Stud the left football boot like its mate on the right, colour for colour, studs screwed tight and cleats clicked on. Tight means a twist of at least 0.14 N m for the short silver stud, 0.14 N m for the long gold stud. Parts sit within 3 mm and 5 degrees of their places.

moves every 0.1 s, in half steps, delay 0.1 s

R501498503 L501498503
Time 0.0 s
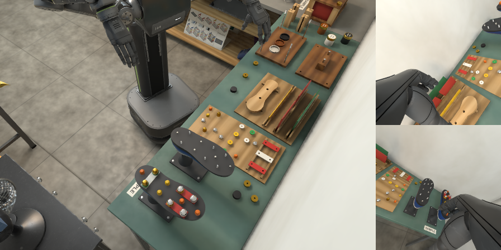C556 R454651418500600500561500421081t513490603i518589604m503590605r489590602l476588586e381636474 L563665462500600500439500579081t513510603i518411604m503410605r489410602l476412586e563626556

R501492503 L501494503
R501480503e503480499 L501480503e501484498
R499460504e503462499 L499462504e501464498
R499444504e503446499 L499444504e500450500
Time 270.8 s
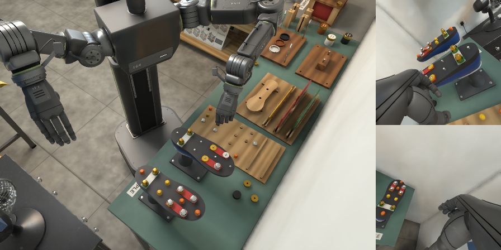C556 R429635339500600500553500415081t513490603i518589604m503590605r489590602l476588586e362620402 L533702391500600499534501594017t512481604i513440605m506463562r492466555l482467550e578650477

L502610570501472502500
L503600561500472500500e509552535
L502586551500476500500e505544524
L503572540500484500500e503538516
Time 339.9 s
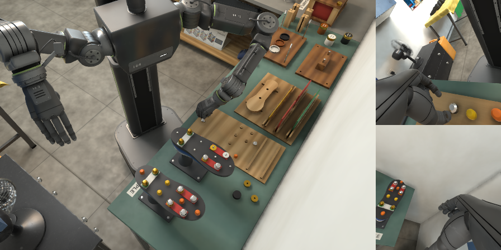C556 R429635339500600500553500415081t513490603i518589604m503590605r489590602l476588586e362620402 L522740422500600500598500521017t512481605i513440606m506463562r492466555l482467550e580675486

L498500501
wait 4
L500498500
hold
hold
hold
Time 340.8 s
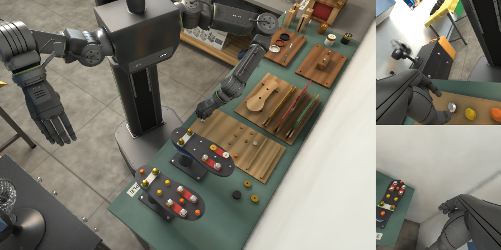C556 R429635339500600500553500415081t513490603i518589604m503590605r489590602l476588586e362620402 L522740422500600500598500521017t512481605i513440606m506463562r492466555l482467550e580675486

L498516501500502500500
L497530503
L498538501e497512487
L498534501
L500530503
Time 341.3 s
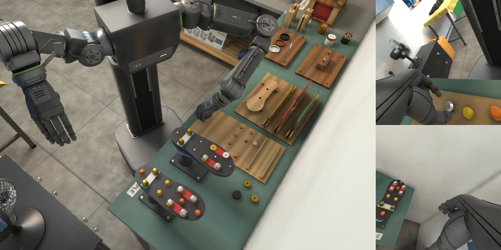C556 R429635339500600500553500415081t513490603i518589604m503590605r489590602l476588586e362620402 L521744422500600500598500520017t512481605i513440606m506463562r492466555l482467550e579677485

L500524503
L500516503
hold
hold
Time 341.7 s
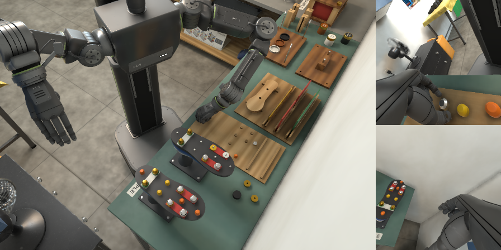C556 R429635339500600500553500415081t513490603i518589604m503590605r489590602l476588586e362620402 L521749422500600500598500520017t512481605i513440606m506463562r492466555l482467550e579678484

Lt500496500i499504500
Lt500494500i500506500
Lt500494500i500506500
Lt500495500i500507500
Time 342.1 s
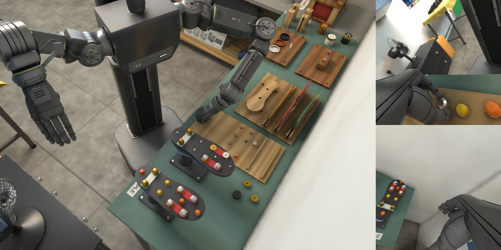C556 R429635339500600500553500415081t513490603i518589604m503590605r489590602l476588586e362620402 L521749422500600500598500520011t512477605i513444606m506463562r492466555l482467550e579679484

Lt500495500i500507500
Lt500494500i501508500
Lt501495498i501506498
Lt501493498i502508497m500500498r500500498l500500498
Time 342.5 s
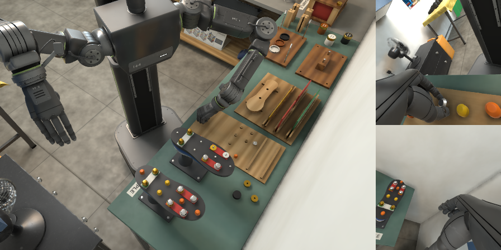C556 R429635339500600500553500415081t513490603i518589604m503590605r489590602l476588586e362620402 L521749422500600500598500520007t512474606i513447607m506463562r492466555l482467550e579679484

Lt501493497i501507497m500500497
Lr500500497
Lm500500497l501500498
hold
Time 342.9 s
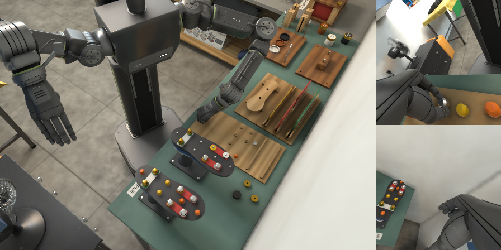C556 R429635339500600500553500415081t513490603i518589604m503590605r489590602l476588586e362620402 L521749422500600500598500520006t513474604i513448606m506463559r492466552l482467548e579679484

Lm500500497r500499498l500500498
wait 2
L500478500500496500500
L502452496500492500500
L503422485500486500500
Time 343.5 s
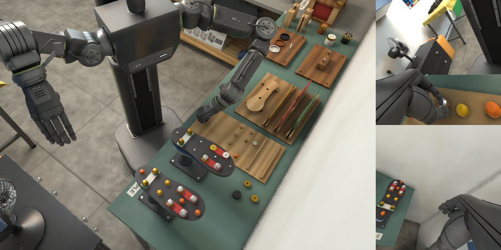C556 R429635339500600500553500415081t513490603i518589604m503590605r489590602l476588586e362620402 L521748422500600500598500521006t513474604i513448606m506463556r492465550l482467546e579678484

L505408475500480500500
L505420475500470500500
L506442479500462500500e505466512
L504460483500454500500e504476517
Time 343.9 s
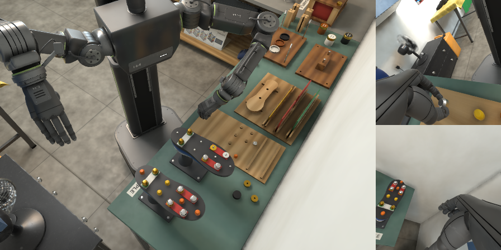C556 R429635339500600500553500415081t513490603i518589604m503590605r489590602l476588586e362620402 L522735418500600500595500531006t513474604i513448606m506463556r492465550l482467546e580673486

L503468485500452500500e504478517
L504470483500450500500e503484516
L506466479498450501500e502482511
L505462475498450501500
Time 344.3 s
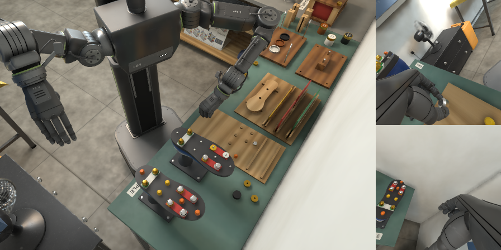C556 R429635339500600500553500415081t513490603i518589604m503590605r489590602l476588586e362620402 L523729415500600500583500555006t513474604i513448606m506463556r492465550l482467546e581669488

L505460472498450501500
L506458471500450500500
L506456471500450500500
L508456469500450500500
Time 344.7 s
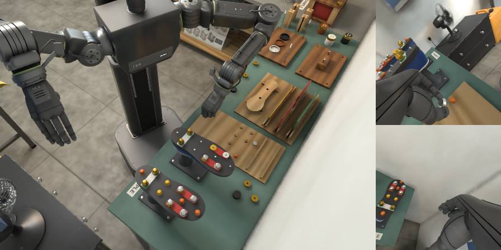C556 R429635339500600500553500415081t513490603i518589604m503590605r489590602l476588586e362620402 L524723411500600500564500577006t513474604i513448606m506463556r492465550l482467546e581666488

L505454469499450498500
L505456469499450498500
L505454469498450501500
L506456471498450501500e494480466
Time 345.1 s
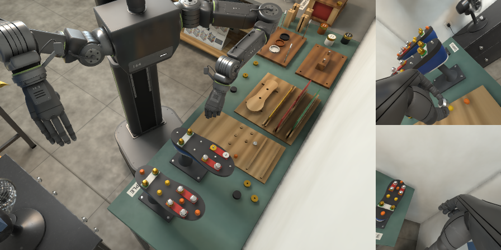C556 R429635339500600500553500415081t513490603i518589604m503590605r489590602l476588586e362620402 L525716405500600500540500592006t513474604i513448606m506463556r492465550l482467546e581664485

L508456469498450501500e494476466
L508456469499450498500
L506456471500450500500
L506454471500450500500
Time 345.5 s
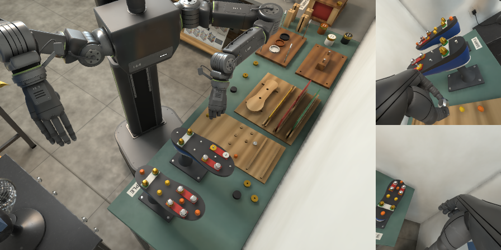C556 R429635339500600500553500415081t513490603i518589604m503590605r489590602l476588586e362620402 L526709400500600500512500599006t513474604i513448606m506463556r492465550l482467546e580661480

L506458471500452500500e485462452
L506460471499452498500e481446450
L506464471499450498500e475430450
L506468471499450498500e470426450
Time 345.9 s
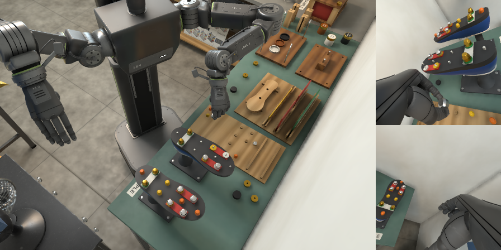C556 R429635339500600500553500415081t513490603i518589604m503590605r489590602l476588586e362620402 L527701395499600500484500599006t513474604i513448606m506463556r492465550l482467546e577655472

L508472469500450500500e462422451
L508474464500450500500e455420449
L510476457500450500500e449422447
L511480451499450498500e440424443
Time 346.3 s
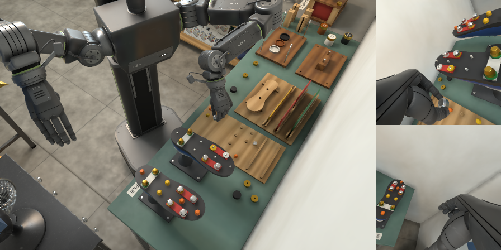C556 R429635339500600500553500415081t513490603i518589604m503590605r489590602l476588586e362620402 L529697389499600500456500590006t513474604i513448606m506463556r492465550l482467546e572642464

L512486450499450498500e435430443
L512494450499452498500e429436442
L512498450499452498500e423444442
L514500449499450498500e419452440
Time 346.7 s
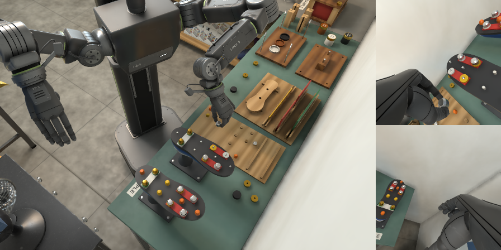C556 R429635339500600500553500415081t513490603i518589604m503590605r489590602l476588586e362620402 L530695380499600500432499574006t513474604i513448606m506463556r492465550l482467546e562630455

L512500450499450498500e415460441
L512500450499450498500e418472442
L513500451499450498500e429494442
L512500453499452498500e440512443
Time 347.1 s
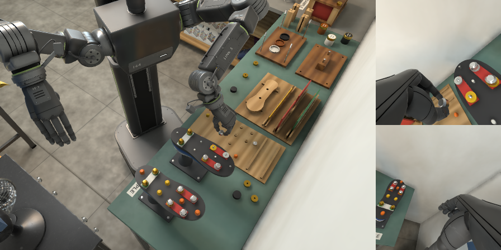C556 R429635339500600500553500415081t513490603i518589604m503590605r489590602l476588586e362620402 L532695371500600500414500551006t513474604i513448606m506463556r492465550l482467546e548623445

L510502457500452500500e442518445
L510502462500452500500e439518447
L508504469499452498500e442522452
L506506471499460498500e448526458
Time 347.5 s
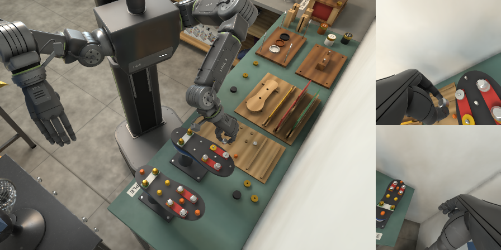C556 R429635339500600500553500415081t513490603i518589604m503590605r489590602l476588586e362620402 L534695363500600501403500525006t513474604i513448606m506463556r492465550l482467546e538625436

L506512471499470498500t502494499r499500499l500499499e454528463
L507522475
L506530479
L504526486
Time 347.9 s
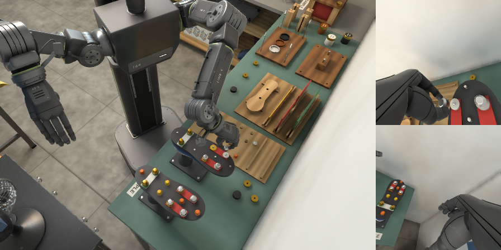C556 R429635339500600500553500415081t513490603i518589604m503590605r489590602l476588586e362620402 L535697358500600500400500506007t513475605i513448606m506463556r491465550l482467545e531629430

hold
hold
hold
hold
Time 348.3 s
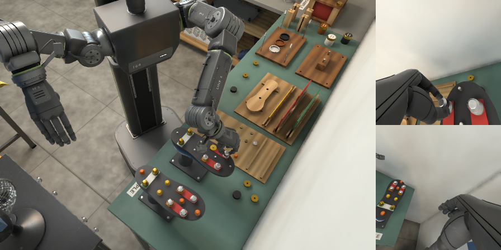C556 R429635339500600500553500415081t513490603i518589604m503590605r489590602l476588586e362620402 L536701356500600500400500505007t514475605i513448606m506463556r491465549l482466545e530632427

L501498504500498500500
L501500504t500493498
L502502506
L502506509
L502508509
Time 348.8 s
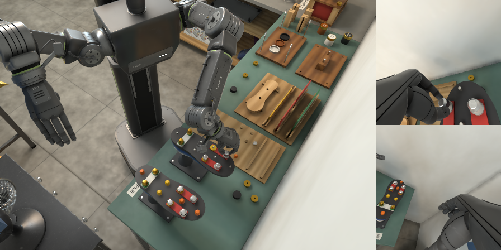C556 R429635339500600500553500415081t513490603i518589604m503590605r489590602l476588586e362620402 L536701356500600500400500504006t513475605i513448606m506463556r491465549l482466545e530632427

L502508506e510512499
L501508504
L500508503
L500506503
